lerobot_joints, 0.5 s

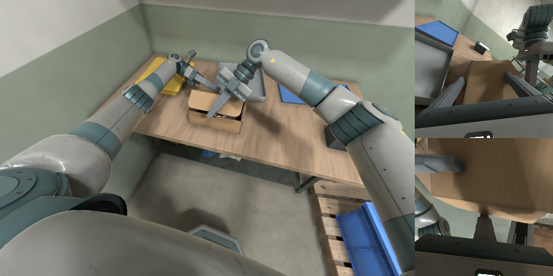R joints 77 4 -74 72 -69 85 78, 545 170 144, -47 46 -76, -29 -89 -36, 0. L joints 63 26 -40 35 -59 100 -51, 730 191 118, -17 -95 -25, -74 -5 67, 120. Torso joints 665. Base. Camera 126 28 582, 56 21 -80, 35 -94 0
{"right_j1.pos": 76.9, "right_j2.pos": 4.1, "right_j3.pos": -73.5, "right_j4.pos": 72.5, "right_j5.pos": -69.3, "right_j6.pos": 85.4, "right_j7.pos": 77.8, "right_grip.pos": 0, "left_j1.pos": 62.6, "left_j2.pos": 25.5, "left_j3.pos": -40.5, "left_j4.pos": 34.7, "left_j5.pos": -58.6, "left_j6.pos": 100.2, "left_j7.pos": -50.9, "left_grip.pos": 94, "t1.pos": 665.2, "forward.pos": 0.0, "left.pos": 0.0, "turn_left.pos": 0.0}

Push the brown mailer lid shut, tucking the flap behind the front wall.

{"right_j1.pos": 79.9, "right_j2.pos": 6.4, "right_j3.pos": -80.2, "right_j4.pos": 83.7, "right_j5.pos": -88.1, "right_j6.pos": 75.2, "right_j7.pos": 81.0, "right_grip.pos": 0, "left_j1.pos": 62.7, "left_j2.pos": 25.4, "left_j3.pos": -40.6, "left_j4.pos": 34.4, "left_j5.pos": -58.6, "left_j6.pos": 100.7, "left_j7.pos": -50.7, "left_grip.pos": 94, "t1.pos": 665.3, "forward.pos": -0.2, "left.pos": 0.0, "turn_left.pos": 0.0}
